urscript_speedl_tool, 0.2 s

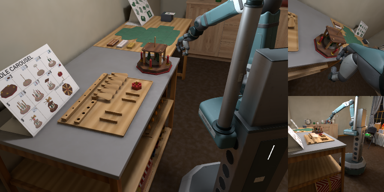R 218 556 1261, -5 100 -4, -42 1 91, 17, tips 17 24 106, 17 69 107, 6 43 75. Base. Camera 1486, 0 56 83, 100 1 0

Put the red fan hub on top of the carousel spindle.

speedl(in_tool([0.224, 0.014, 0.081, 0.05, 0.08, -0.36]), a=5)
rq_move(207)
set_thumb([0.000, 0.000, 0.000])
set_index([0.000, 0.000, 0.000])
set_middle([0.000, 0.000, 0.000])
set_base([0.000, 0.000, 0.00])
